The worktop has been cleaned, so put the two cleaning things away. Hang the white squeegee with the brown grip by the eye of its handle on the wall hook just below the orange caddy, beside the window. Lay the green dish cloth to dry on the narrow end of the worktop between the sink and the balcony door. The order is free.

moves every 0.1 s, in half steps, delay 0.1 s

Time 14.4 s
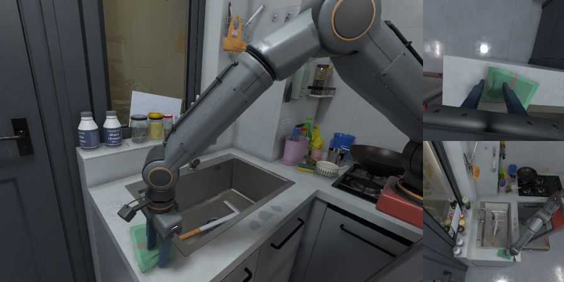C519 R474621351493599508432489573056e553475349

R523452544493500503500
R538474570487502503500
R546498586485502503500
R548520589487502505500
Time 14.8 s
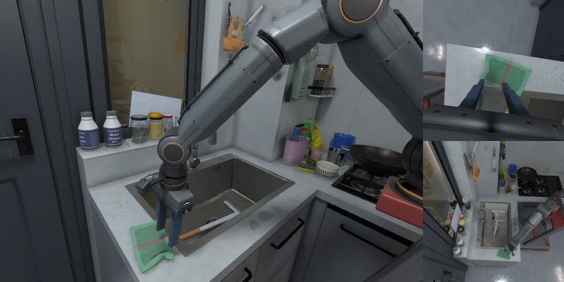C519 R479613360492600503433492574056e559467355

R547536591488504506500
R547542591488504506500
R544550588491504504500
R542552585491504504500
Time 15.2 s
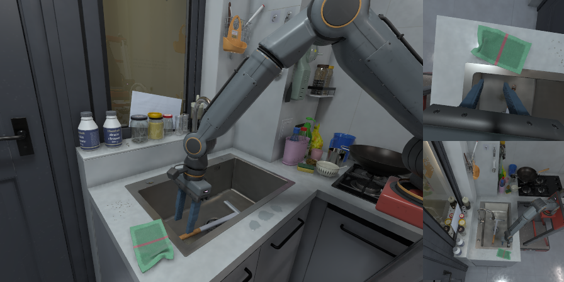C519 R490620381487599493435497576056e562466369

R541558583492506506500
R539560581492506506500
R538564578495504505500
R535566580495504505500
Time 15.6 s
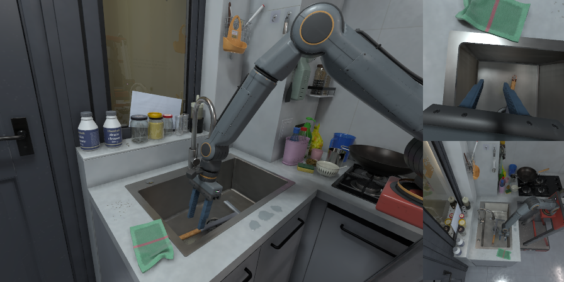C519 R498633399483598487438499579056e562472384

R538566578496506507500
R538566578496506507500
R533566579496506507500
R528566584496504507500
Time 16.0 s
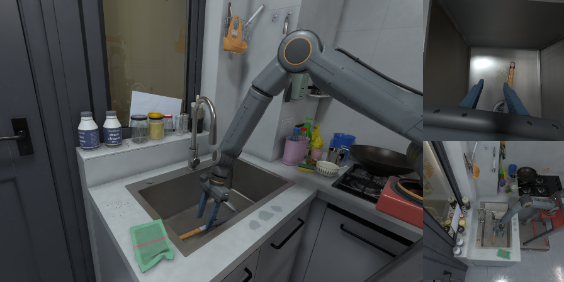C519 R506647415478596485441500581056e562482399

R517558590496504507500
R502550593496502507500
R490544582497502505500
R482542562497502503500
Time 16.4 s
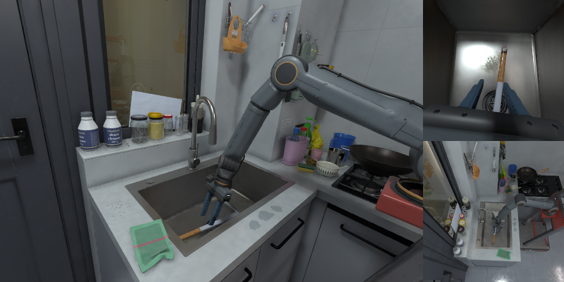C519 R508659434473594482443500582056e564496414

R482538533
R487532511
R492518500
hold
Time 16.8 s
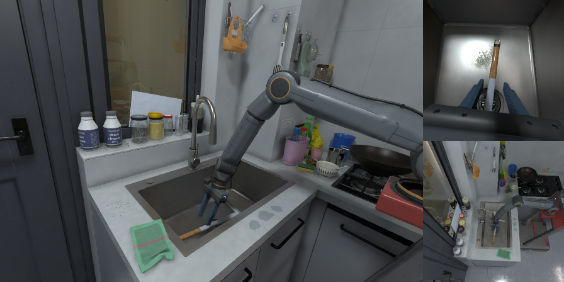C519 R505667440472594481444500583056e564506420

hold
R500500498
R498502498
R494520492
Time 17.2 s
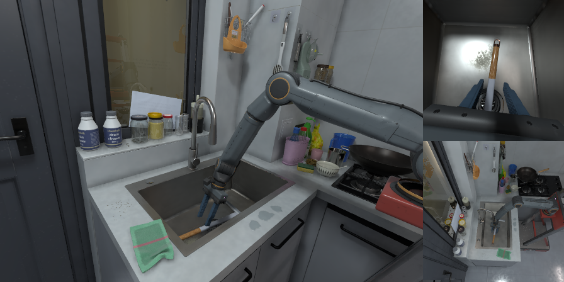C519 R505667440472594481444500583056e564507419

R489538485
R487544483
R487538487
R490530490
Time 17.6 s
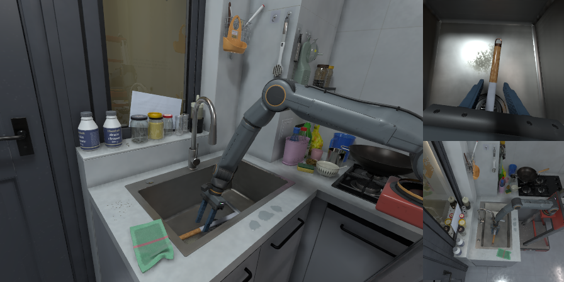C519 R503674437472594481444500583056e561513419

R494520492
R497508497
hold
R500500500
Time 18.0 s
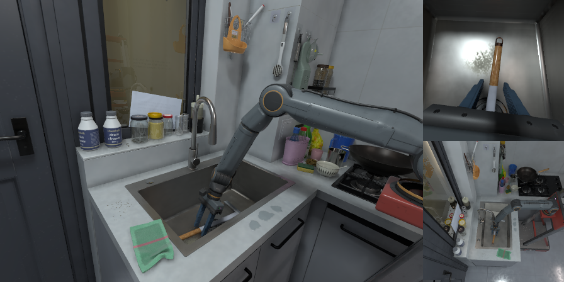C519 R502678436472594481444500583056e560517418

hold
hold
R500502500
R500504500
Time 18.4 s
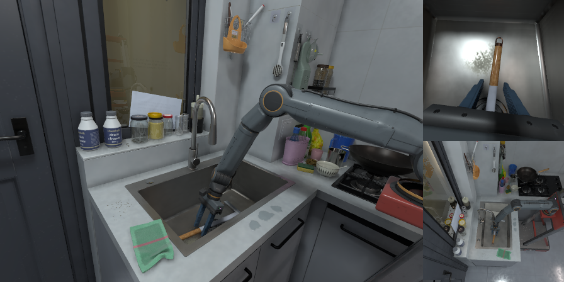C519 R501678436472594481444500583056e560517418

R500508500
R502510500
R500500500
hold
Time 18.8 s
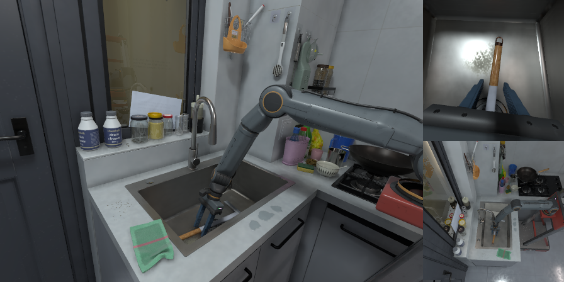C519 R501678436472594481444500583056e559518418

hold
hold
hold
hold
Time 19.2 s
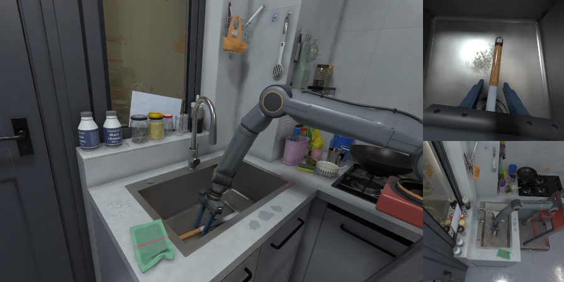C519 R501678436472594481444500583056e559518418

R500500500500500500460
R500498500500500500460
R502498500500500500460
hold
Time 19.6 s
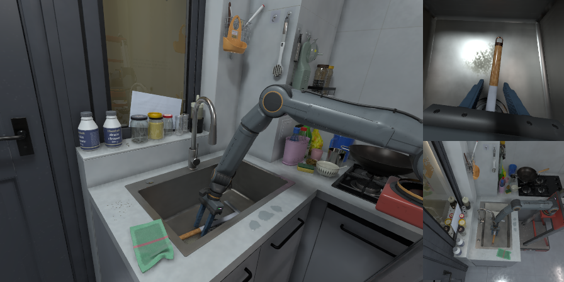C519 R501678436472594481444500583056e559517418

R500500500
R500500500500500500462
hold
R500500500
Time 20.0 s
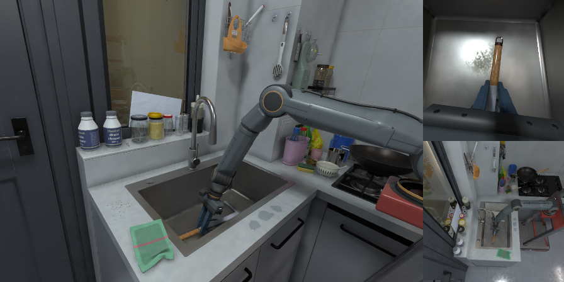C519 R502678436472594481444500583024e560517418

hold
hold
R505476507495500503500
R513452517490500506500
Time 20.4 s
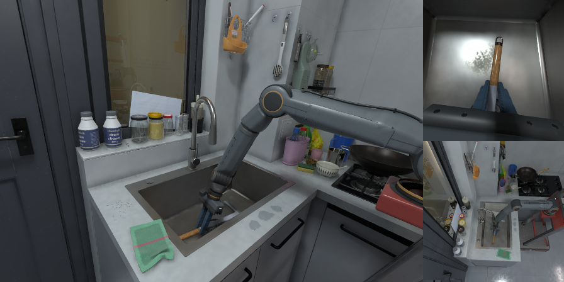C519 R502678436472594481444500583024e560517418

R524426532483502511500
R530414542478504516500
R534406549475506521500
R534408549476508525500
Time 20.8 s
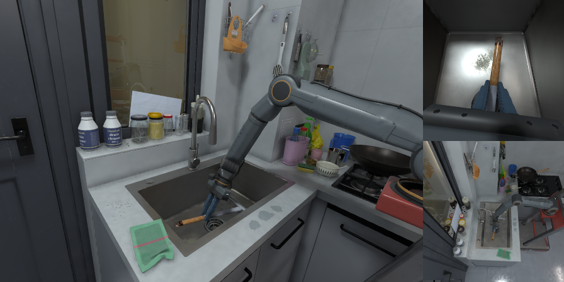C519 R507662443462587470445505584024e568509425

R536412551477508528500
R536416551477510528500
R534424551479512528500
R532428550481514531500
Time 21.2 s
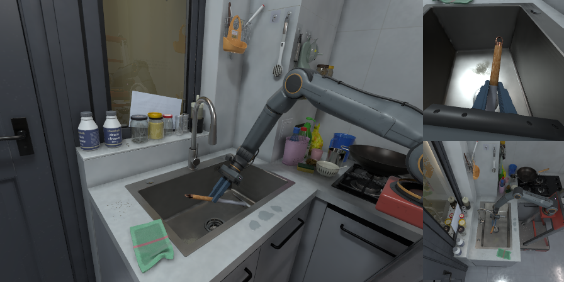C519 R514644454443572460450509586024e583503435

R531430552483514531500
R531430552485516529500
R532430550485518529500
R530428548485518529500
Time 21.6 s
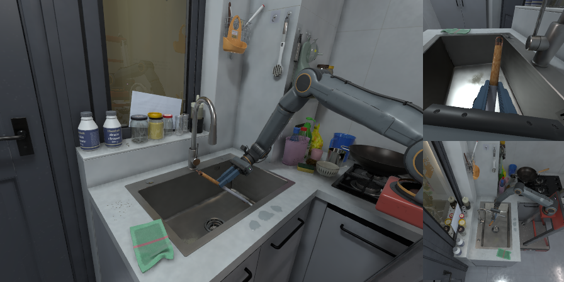C519 R520629464425552460458510590024e596502442

R529424545485520529500
R525418543488520528500
R523412544488522528500
R519406545488522528500
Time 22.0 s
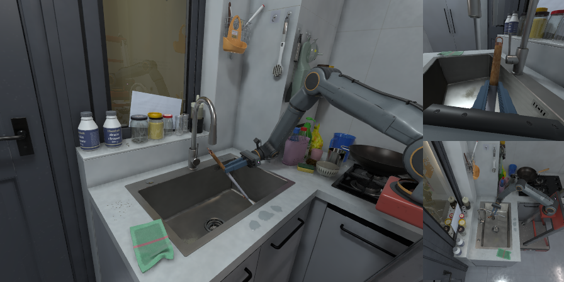C519 R526613474411531468470511595024e606500446

R515402544490524528500
R510398547492526527500
R507394551494528525500
R503392552497528524500
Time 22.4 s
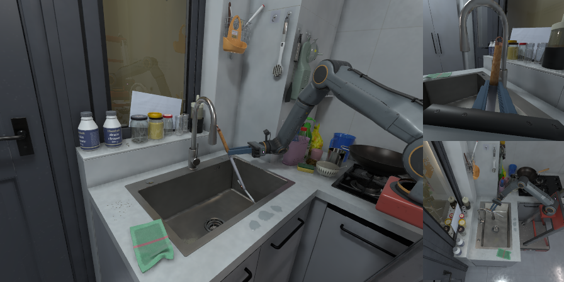C519 R529592484402511484485514598024e613493445

R496392552499530524500
R494396554501530523500
R493396558504532519500
R495396560504534517500
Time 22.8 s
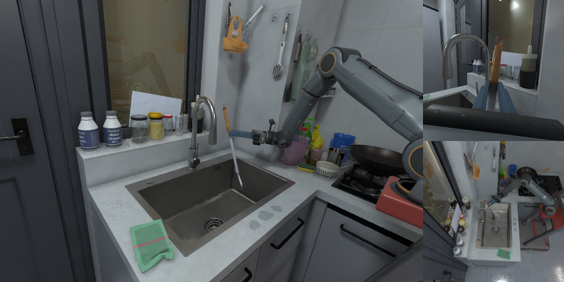C519 R528569496400494505505513599024e614484440

R496400563506534518500
R498404565507534516500
R499408569509534514500
R501412570510536512500
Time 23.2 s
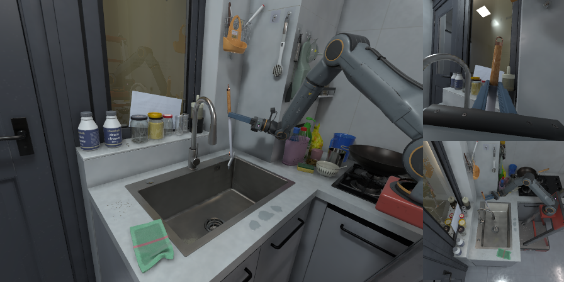C519 R527548510406482529528510596024e613474434

R502418574510536510500
R503418577512536509500
R504424581513536507500
R504426583513536507500
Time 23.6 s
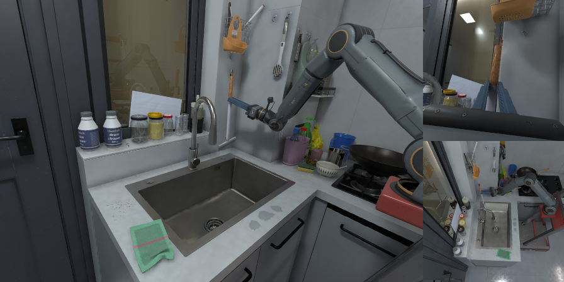C519 R528531526418473550550505586024e611469428

R502438572511530505500
R501452558508524502500
R503468540504518501500
R499480524504510501500
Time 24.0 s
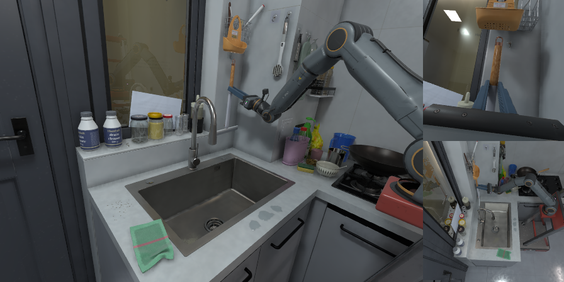C519 R529519540430467563566500575024e608468427

R499492512502506500500
R501496506
hold
hold
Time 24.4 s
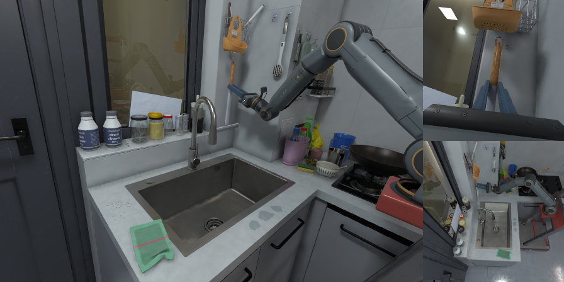C519 R529517542432466565569500572024e607468426

hold
R503498515502502502500
R506496530502506502500
R507494543502508502500
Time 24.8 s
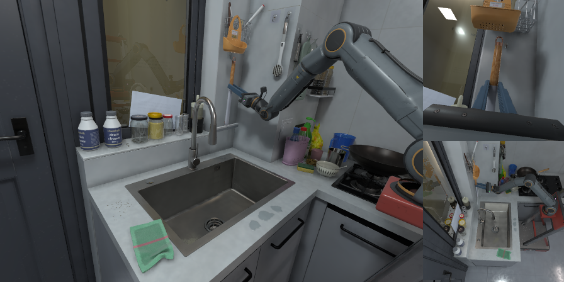C519 R529517544433465566570500571024e607468427

R505492542
R499496539500504500500
R493494531
R488496524
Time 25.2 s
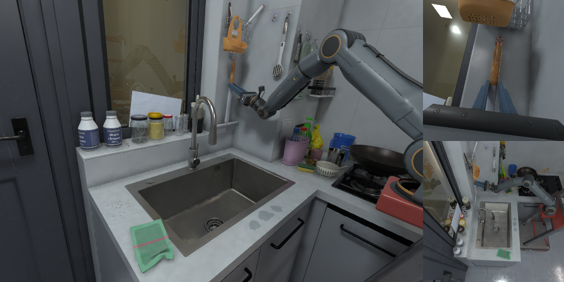C519 R529516553436464568573500569024e607472430

R485500519
R486502515
R489506512
R494508507502500500500
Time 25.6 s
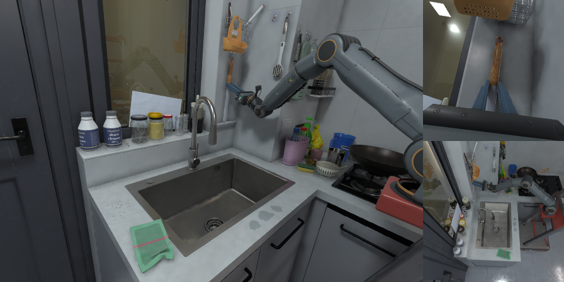C519 R526516557436465568573500568024e605475432

R497512503
R498512502
R500510502
R500508502
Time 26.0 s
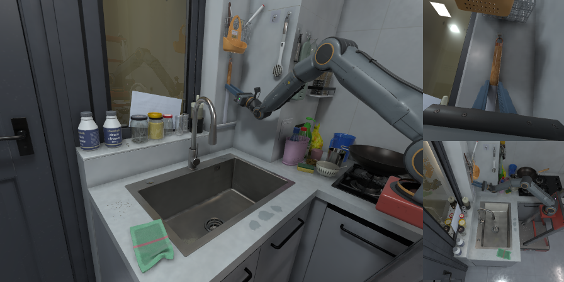C519 R526518557436464568573500568024e604478433

hold
hold
R500500500500500500500
hold
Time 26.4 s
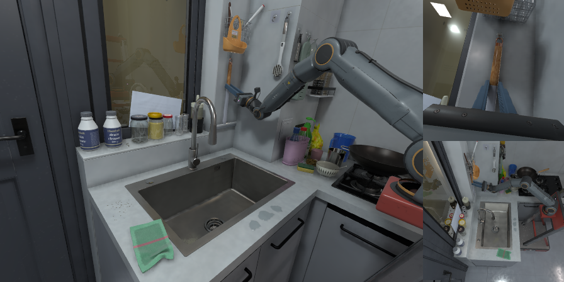C519 R526518557436464568573500568024e604478433

hold
hold
R500500502500500500532
hold
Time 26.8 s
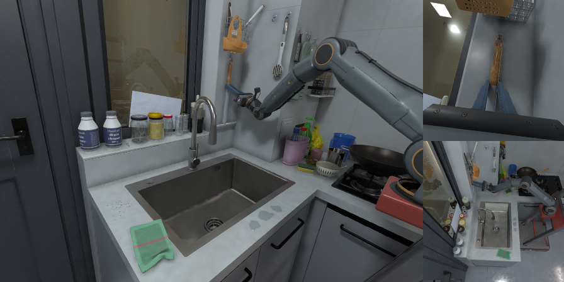C519 R526518557436463568573500569024e604478433

hold
hold
hold
R500500500
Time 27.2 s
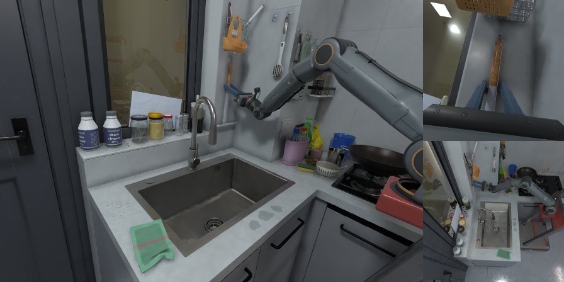C519 R526518558436464568573500569051e604478433

hold
hold
hold
hold
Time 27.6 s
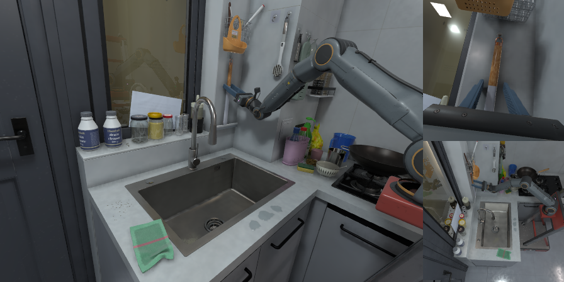C519 R526518558436463568573500569056e604478433

R514510485500500500524
R529522470
R545530455
R552534444
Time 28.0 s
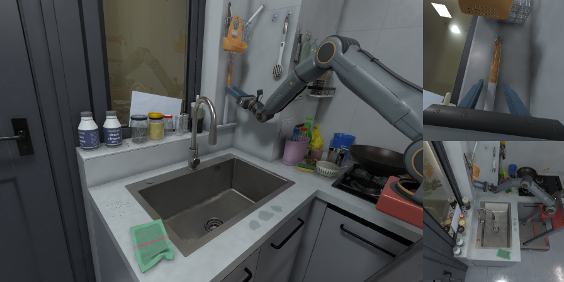C519 R530521553436464568573500568070e605477433

R557532437500500500500
R557532439
R546526449500500500500
R533520462
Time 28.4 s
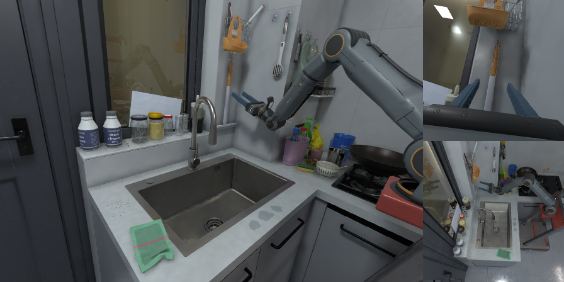C519 R542528541436464568573500568080e610471430

R517510479
hold
hold
hold
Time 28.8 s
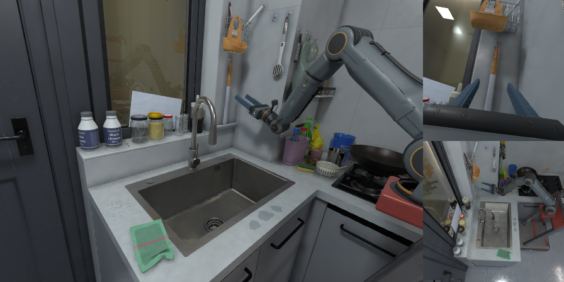C519 R545530537436464568573500568080e612470430

hold
hold
hold
hold
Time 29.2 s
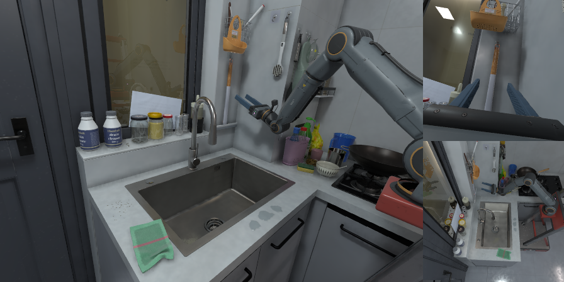C519 R545530537436464568573500568080e611470430

hold
hold
hold
hold
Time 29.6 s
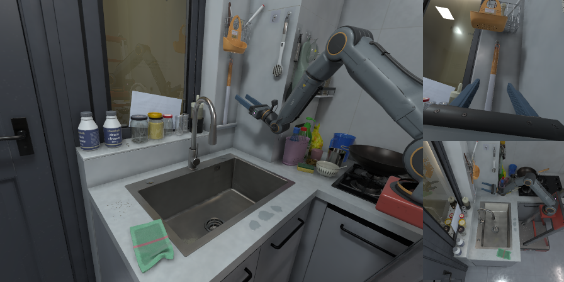C519 R545530537436464568573500568080e611470430

hold
hold
hold
hold
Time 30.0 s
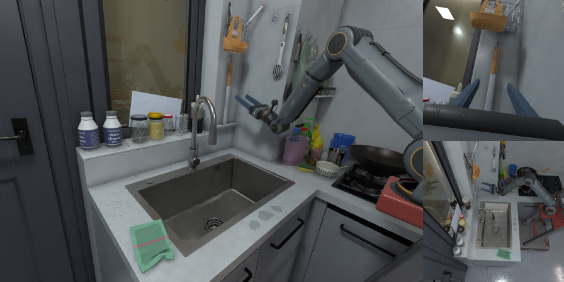C519 R545530537436464568573500568080e611470430

done
